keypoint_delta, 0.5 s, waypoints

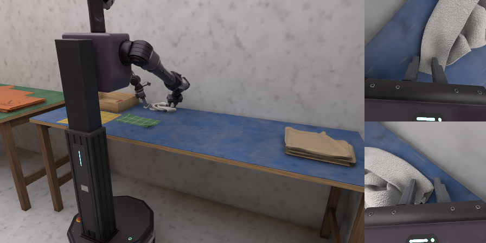R -79 553 1848, -26 78 56, 93 6 36, 34. L -282 555 1878, 35 94 4, 28 -6 -96, 24. Base. Camera 576, 0 35 94, 100 0 0

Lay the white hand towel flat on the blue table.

R493502498511503502490501494 L503500494496502510501500493 B500500500
